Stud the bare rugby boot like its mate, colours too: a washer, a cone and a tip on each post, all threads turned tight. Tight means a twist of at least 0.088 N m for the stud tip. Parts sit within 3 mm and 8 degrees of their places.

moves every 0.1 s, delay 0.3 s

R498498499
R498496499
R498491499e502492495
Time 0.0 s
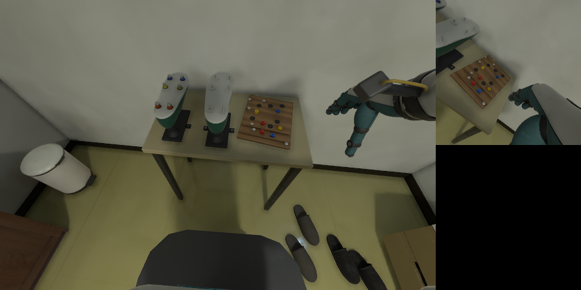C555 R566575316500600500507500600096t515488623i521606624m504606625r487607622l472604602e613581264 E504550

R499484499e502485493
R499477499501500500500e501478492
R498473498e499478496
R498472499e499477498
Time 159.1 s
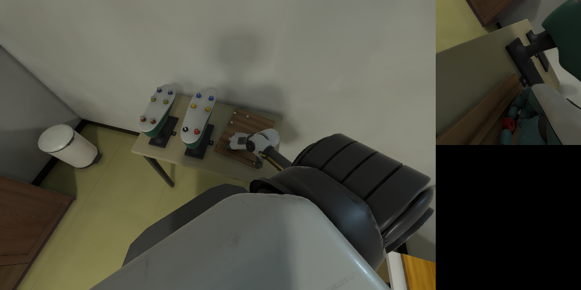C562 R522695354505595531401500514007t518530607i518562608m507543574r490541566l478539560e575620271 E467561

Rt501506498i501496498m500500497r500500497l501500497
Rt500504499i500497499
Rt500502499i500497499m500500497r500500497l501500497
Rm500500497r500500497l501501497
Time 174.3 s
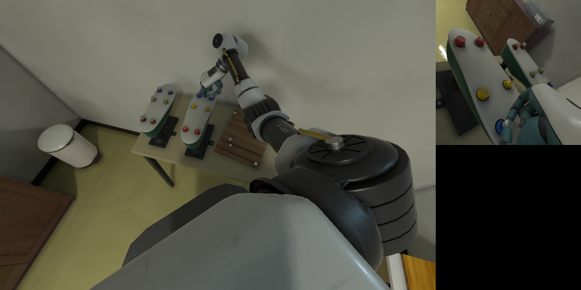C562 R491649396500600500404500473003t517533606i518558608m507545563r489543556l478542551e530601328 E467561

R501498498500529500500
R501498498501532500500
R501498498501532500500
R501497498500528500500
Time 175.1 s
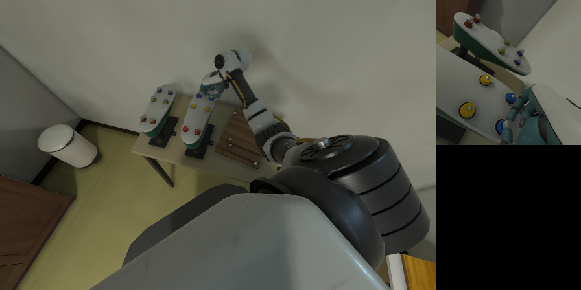C562 R491649396500600500409500542003t517533607i518558608m507545563r489543556l478542551e540614314 E467561

hold
hold
R500498498t501503499i501497498
R499499498501498500500t499500500i500500501
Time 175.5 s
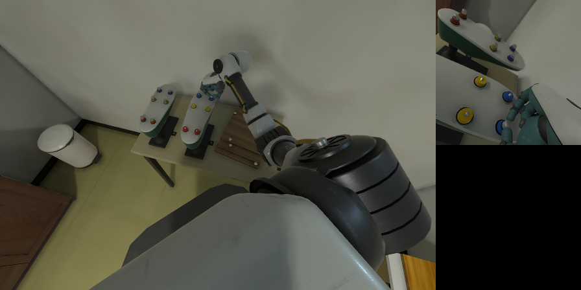C562 R491649395500600499410500545003t517533607i518558608m507545563r489543556l478542551e540615313 E467561

R499499498501488500500t500498500i500502500
R498498500500479500500t499495501i499504500
R494498507500482500500
R491499511t500499500i500503500m500500502r500499501l500499501
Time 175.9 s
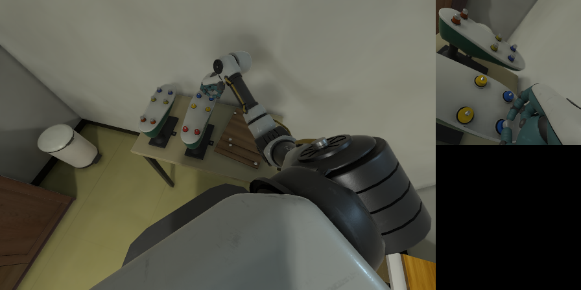C562 R491649396500600500407500535006t517532607i518560609m507545563r489543556l478542551e540615315 E467561

R495499502m500499505r500500503
R500498490500500500500t501502498l500500501
R498498483r500500502l501500501
R492498483t502502498l501500501
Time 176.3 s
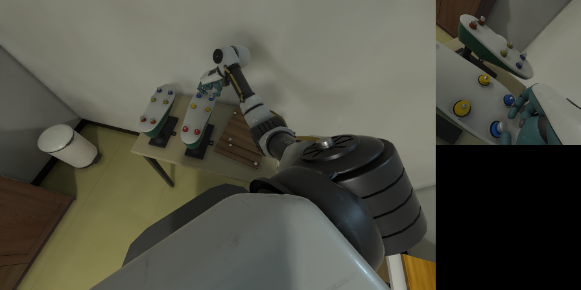C562 R489649398500600500403500524010t516529608i518564609m507544565r490542557l478541552e536610320 E467561

R501497486r500499501l500500501
R515497491l500500502
R517498501t500501500m500500502r500499503l501498503
R506499510t500500501m500500504r500498503l501499503
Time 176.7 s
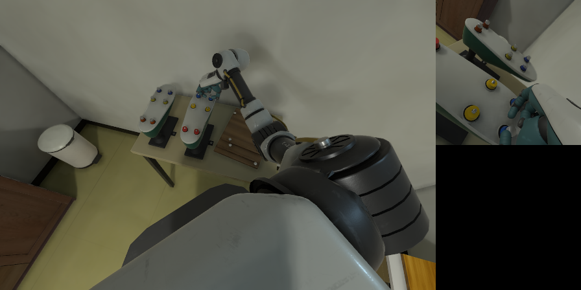C562 R488649393499600500403499524009t518530606i518564609m507544568r490542559l478541553e538614316 E467561

R503498514i500500499m500500504r500498503
R507498514r500500502l500500502
R496499511r500500502
R482499507i500497499
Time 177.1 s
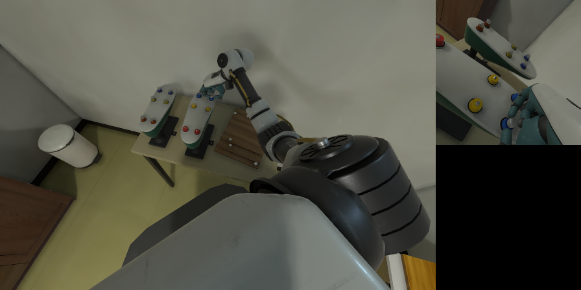C562 R493649397500600500403500524009t518531606i518566609m507544572r490540563l478540556e541612318 E467561

R483499496m499500501l501500501
R494498486r500500501l501500501
R496499481m500500501
R492499482m500500501l500500501
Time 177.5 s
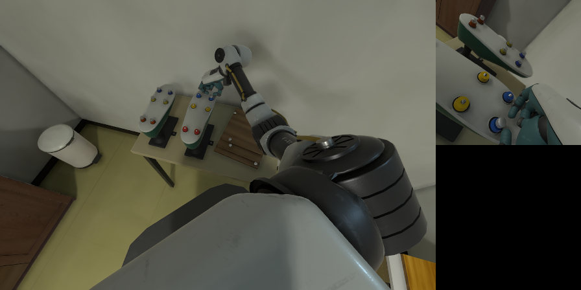C562 R489649399500600500403500525009t516530607i518563608m507544572r490540565l478540558e536610320 E467561

R502498486t503502499
R515497491
R516498501t500501499
R505498510t499500500
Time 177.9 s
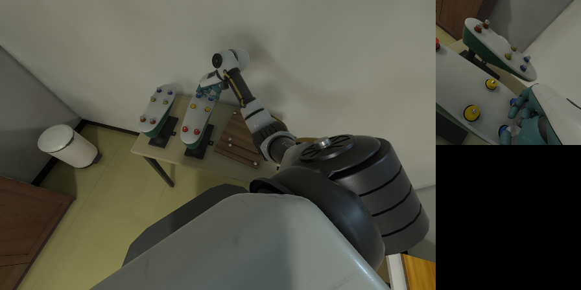C562 R490649393500600500403500524008t518530607i518563608m506543573r490540565l478540559e538614316 E467561

R503498514m500500501r500500501
R508499515i500499500
R497500511
R483500507
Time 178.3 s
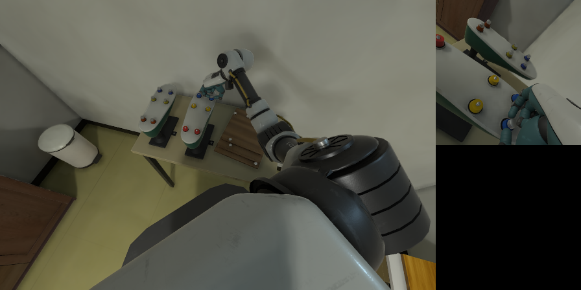C562 R493649396500600500403500524008t518531606i518565608m506544574r490540566l478540559e541612318 E467561

R483498496
R494498487
R496498481
R491498482
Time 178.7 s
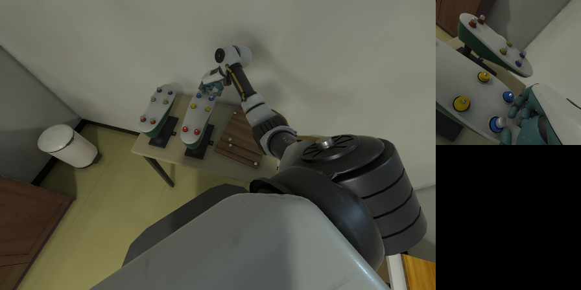C562 R489650399500600500403500525008t516530607i518564608m506543574r490540566l478540559e536610320 E467561

R501498486t503501499
R515498491
R517498501
R506498510t499500500
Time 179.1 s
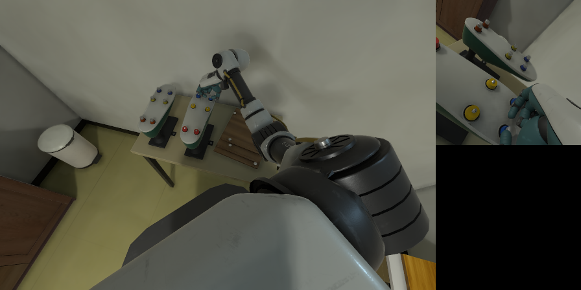C562 R490650393500600500403500525008t518530607i518564608m506543574r490540566l478540559e538614316 E467561

R503498514t499500500
R507498514
R496499511
R482499507
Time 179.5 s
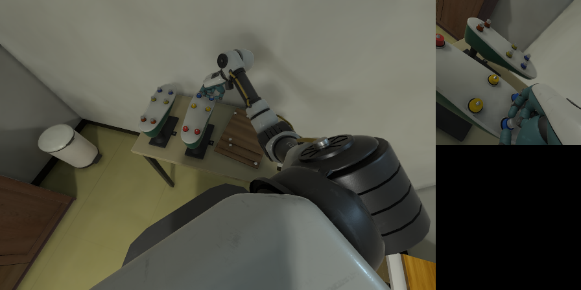C562 R493649397500600500403500525009t518530606i518566609m506543574r490540566l478540559e541612318 E467561

R483499496
R495498486
R496499482
R491499482t504500500
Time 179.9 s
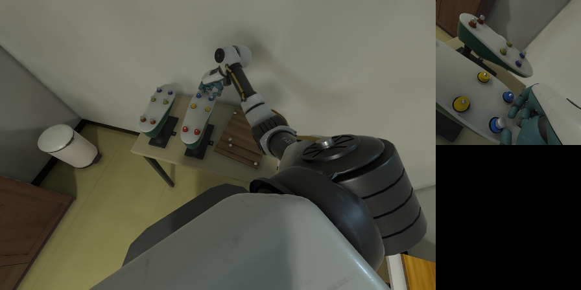C562 R489650399500600500403500525008t516530607i518564608m506543574r490540566l478540559e536610320 E467561

R501498486
R515498491t502502499
R517498501t500501500
R506498510
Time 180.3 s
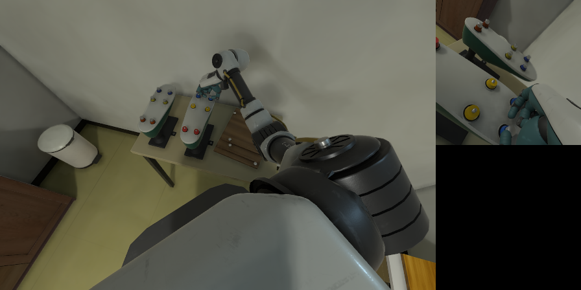C562 R490650393500600500403500525009t518530607i518564608m506543574r490540566l478540559e538614316 E467561

R503498514t499500500
R507498514
R496499511
R482499507
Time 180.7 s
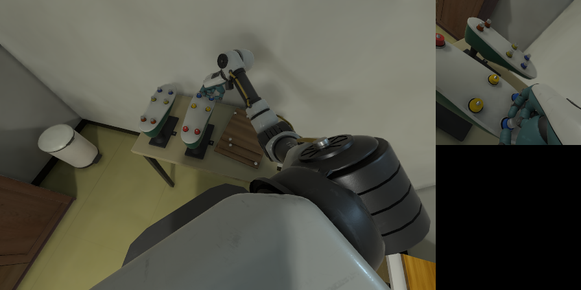C562 R493650396499600500403500524009t518531607i518565609m506543574r490540566l478540559e541612318 E467561

R483499496
R495498486
R496499481
R491499483
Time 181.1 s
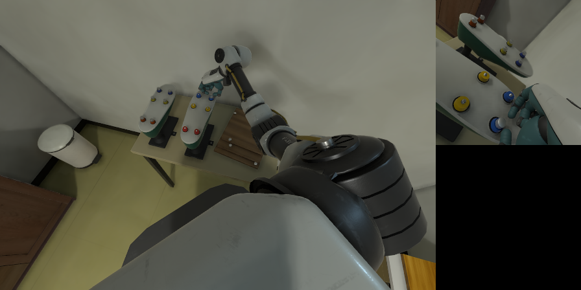C562 R489650399500600500403500525008t516530607i518564608m506543574r490540566l478540559e536610320 E467561

R496498493t503501499
R506498504
R510498506
R506499503
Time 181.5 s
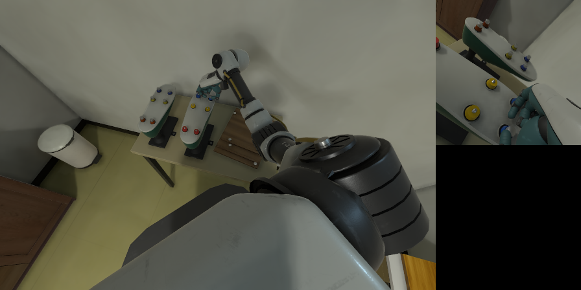C562 R489650394500600500403500525009t518530607i518564608m506543574r490540566l478540559e537613317 E467561

Rt499500500
hold
R500497498t499500500
hold
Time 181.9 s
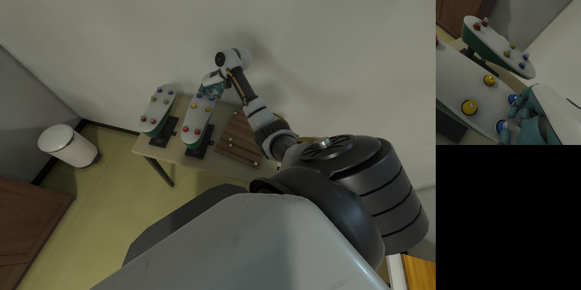C562 R491650396500600500403500525008t519530606i518564608m506543574r490540566l478540559e539612317 E467561

R499498500
R494499506
R491500511
R495499503
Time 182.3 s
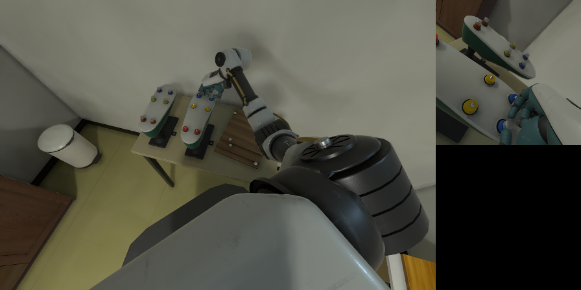C562 R491650396500600500403500525008t518530606i518564608m506543574r490540566l478540559e539612318 E467561

R498499490
R495499483
R491499483
R500498486t501502499
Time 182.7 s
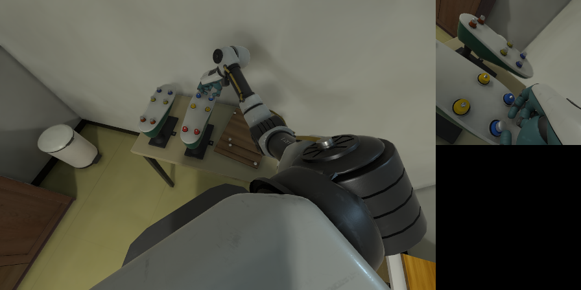C562 R490650397500600500403500525009t516530607i518564608m506543574r490540566l478540559e537611319 E467561

R513498491
R515498501
R506498509t500499500
R503498513
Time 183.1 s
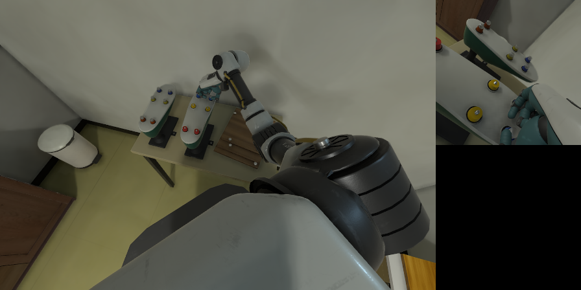C562 R492650393500600500403500525007t518531606i518564608m506543574r490540566l478540559e541614316 E467561

R507498514
R497498512
R485500507
R485499497
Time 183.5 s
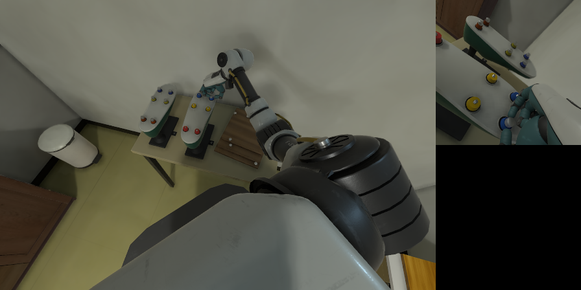C562 R494650397500600500403500524009t517530606i518565608m506543574r490540566l478540559e541611319 E467561

R495498487
R496498482t501501500
R492498483
R496497493t503501500
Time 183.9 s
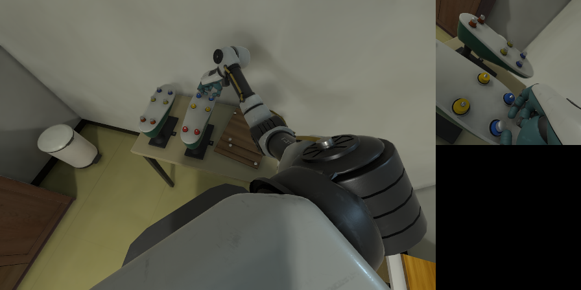C562 R490650396500600500403500525009t515530606i518564608m506543574r490540566l478540559e537611318 E467561

R505497502
R509498506t501502499
hold
hold
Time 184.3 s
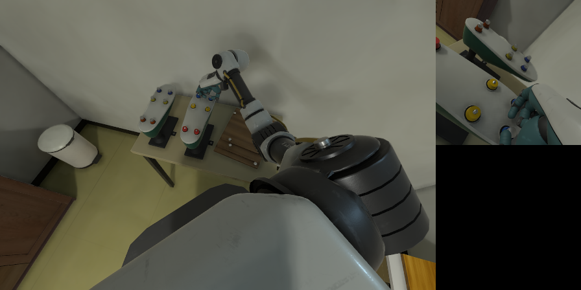C562 R490650395500600500403500525008t518530607i518564608m506543574r490540566l478540559e538613317 E467561

Rt499500500
hold
Rt499504500i500495500
hold
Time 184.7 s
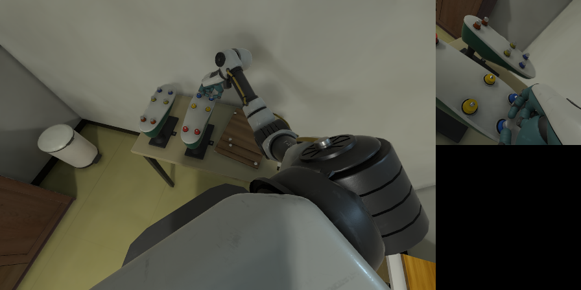C562 R491650396500600500403500525007t518531606i518564608m506543574r490540566l478540559e539612318 E467561

R500498499500508500500t500504500i501495500
R500498499500524500500t500498500
R500499498500537499500t501506496i502492495m500500499r500500499l501500499
R500499498500543500500t502515491i503485490m500500497r500500497l501500498
R501498498501543500500t503522487i504480486l501500497
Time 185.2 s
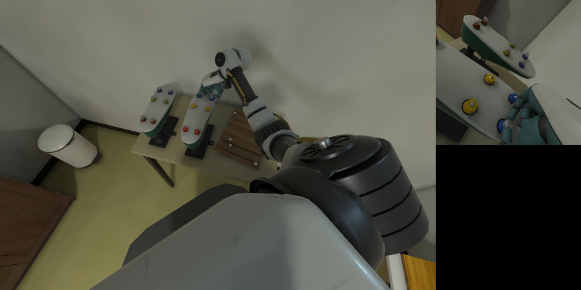C562 R491650396500600500407500537003t517533607i519559609m506543574r490540566l478540559e540614315 E467561

R501498498501544500500t504521488m500500497r500500497
R501498498500543499500t504518490i504482488m500500497r500500497l501500498
R501498498500543499500t505515492i503485491m500500497r500500497l500500498
R501499498500544499500i503484490m500500497r500500497l500500498
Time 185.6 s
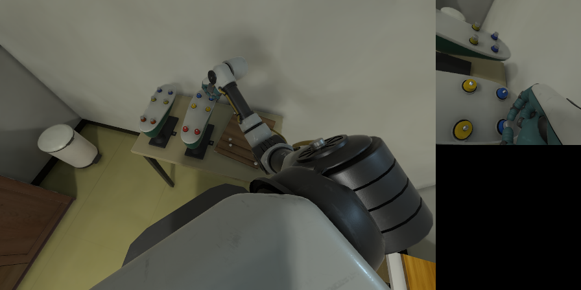C562 R491650396500600500443500582002t515534606i518559608m506543571r490540563l479540556e535621305 E467561

R501499497500544500500t505517490i503482489m500500497r500500497l500500498
R501499497500544500500t506520488i503481487m500500497r500501497l500501498
R501499497500543499500t507521487i504479485m500500497l500501498
R501499497500535499500m500500497r500501498l500501498
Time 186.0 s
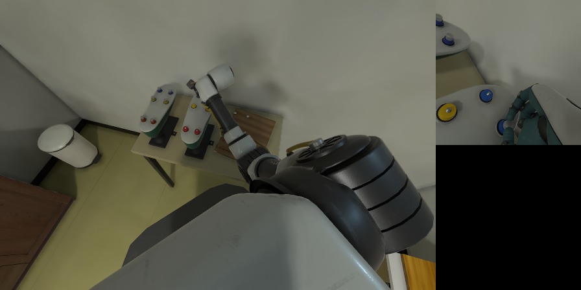C562 R492650395500600500492500600001t515534606i520558608m506544568r490540560l479540554e522623300 E467561

R501499497500519499500m500501498r500501498
Rt509521486l500501499
hold
Rm500501499r500502499
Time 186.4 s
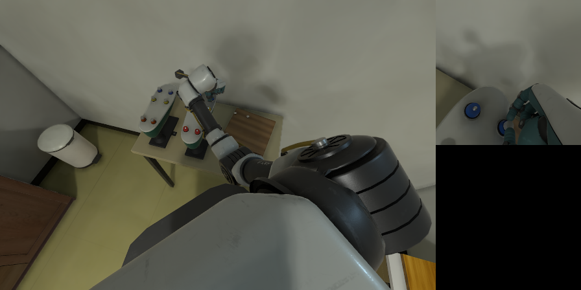C562 R492650395500600501542499591001t513535606i519559609m506544564r490541557l478541552e513620300 E467561

Rt507517490i503483489r500501500
Rt503506497i501494497m500499500
Rt500499500i500501500m500499501r500499500
R502499497t499496501i499503500r500499500
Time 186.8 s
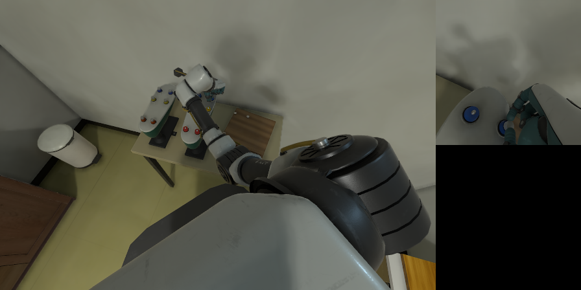C562 R492650395500600501543499590002t513535606i519559609m506545562r490542556l478542551e512620300 E467561

Rt500494501i499505500
Rt502493500i498507499m500499505r500499504l500498504
Rt504497500i499505499m500500506l500499503
Ri500502499m500500506r500499507l501498505
